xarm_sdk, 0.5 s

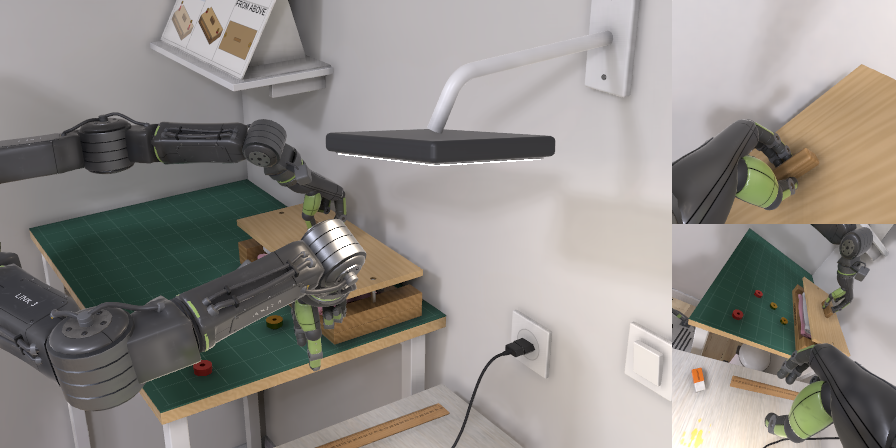R 440 -419 142, 0 1 -100, 34 94 1, 46, tips 15 16 125, 23 77 126, 6 77 125, -10 41 66, -21 39 60. L 677 -44 114, 1 4 -100, -100 0 -1, 13, tips 15 -31 124, 23 -59 125, 6 -59 126, -10 -43 56, -22 -42 50. Base. Camera -64 -1379 805, 46 79 -40, 86 -51 -3
right.set_servo_cartesian([440.3, -418.7, 142.4, 179.2, -0.1, 160.1])
right.set_gripper_position(410)
right.move_thumb(14.9, 16.1, 124.6)
right.move_index(23.2, 77.4, 125.6)
right.move_middle(6.4, 77.4, 125.3)
right.move_ring(-10.1, 40.5, 66.2)
right.move_little(-21.4, 39.2, 59.7)
left.set_servo_cartesian([677.2, -43.8, 114.4, -179.2, 2.6, -90.1])
left.set_gripper_position(112)
left.move_thumb(14.9, -31.5, 124.1)
left.move_index(23.4, -59.2, 125.1)
left.move_middle(5.5, -59.2, 125.5)
left.move_ring(-10.0, -43.3, 55.5)
left.move_little(-22.0, -41.9, 50.5)
base.move(0.0, 0.0, 0.0)

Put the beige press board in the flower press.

right.set_servo_cartesian([440.0, -418.6, 142.5, 179.2, -0.1, 160.1])
right.move_thumb(15.0, 15.8, 124.6)
right.move_index(23.3, 77.3, 125.6)
right.move_middle(6.4, 77.3, 125.5)
right.move_ring(-10.2, 40.9, 66.2)
right.move_little(-20.6, 39.2, 59.7)
left.set_servo_cartesian([676.5, -44.0, 83.0, -179.2, 2.6, -90.1])
left.set_gripper_position(0)
left.move_thumb(16.2, -50.0, 118.0)
left.move_index(22.0, -49.9, 121.6)
left.move_middle(5.4, -49.6, 121.4)
left.move_ring(-10.4, -42.7, 55.7)
left.move_little(-21.3, -41.0, 50.9)
base.move(-0.1, 0.0, 0.0)
